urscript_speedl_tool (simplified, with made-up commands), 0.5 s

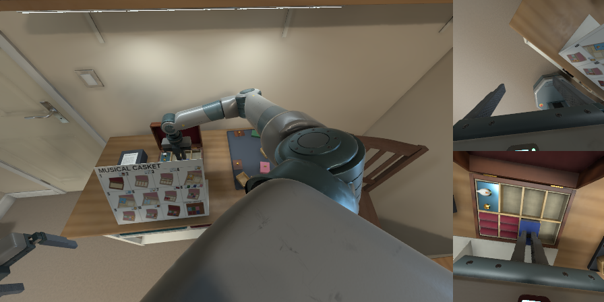R -234 693 456, 1 99 -10, 100 0 9, 13. L -548 580 7, 0 100 0, 64 0 76, 128. Base. Head -50 52. Camera 770, 0 79 61, 100 0 0

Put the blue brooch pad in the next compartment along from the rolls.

right: speedl(in_tool([0.003, -0.001, 0.010, -0.02, -0.01, -0.01]), a=5)
right: rq_move(254)
left: speedl(in_tool([0.000, 0.000, 0.000, 0.00, 0.00, 0.00]), a=5)
left: rq_move(0)
set_base([0.000, 0.000, 0.000])
set_head([0.00, 0.00])
